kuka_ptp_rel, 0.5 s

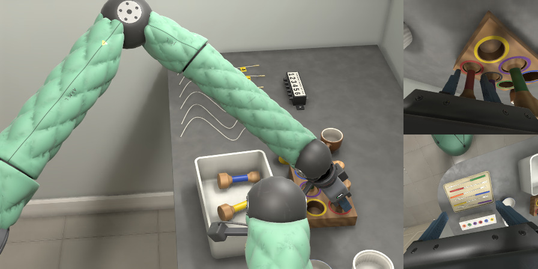R joints 110 21 -85 105 -69 96 -94, 635 93 299, 0 0 -100, 0 100 0, 110. L joints -47 132 26 100 81 -44 74, 873 497 64, 47 19 -86, -38 93 -1, 46. Torso joints 520. Camera 527 -444 1131, 1 74 -67, 100 -2 -1

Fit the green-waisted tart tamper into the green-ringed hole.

L: PTP_REL {A1 7.87, A2 -1.98, A3 -0.49, A4 4.73, A5 3.00, A6 -5.11, A7 -2.06}
